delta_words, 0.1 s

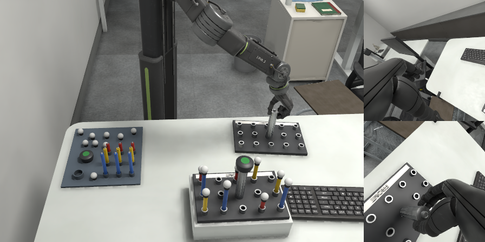R 348 831 1031, -35 94 2, 94 35 -5, 23, tips 11 20 104, 20 56 105, 5 56 105, -8 34 49, -18 33 44. L 463 344 1148, 0 100 0, -89 0 46, 81, tips 13 10 103, 18 -89 104, 3 -90 105, -11 -90 102, -24 -88 86. Base. Camera 957, 0 64 76, 100 -1 0

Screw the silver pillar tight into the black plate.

R right 2 up 1 cw 37 close 14t504519495i499493499m500491497r500501499l500501499 L right 1 B500500500
